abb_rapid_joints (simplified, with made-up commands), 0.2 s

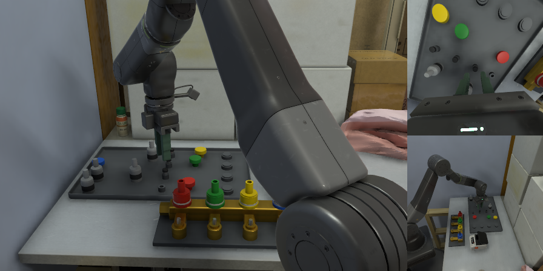R joints -14 50 72 0 58 95, 635 76 827, 0 -1 -100, -99 -17 1, 26. Torso joints 390. Base. Camera -186 249 1228, 87 -30 -39, -33 -94 -1
MoveAbsJ [-14.1,50.1,72.0,-0.4,58.2,94.8], v10, fine, tool0;
g_MoveTo 25.6;
Set_torso [390.2];
Set_base [0.0,0.0,0.0];

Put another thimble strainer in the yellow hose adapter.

MoveAbsJ [-14.0,52.0,72.5,-0.4,55.7,94.7], v150, fine, tool0;
Set_base [-0.1,0.0,0.0];
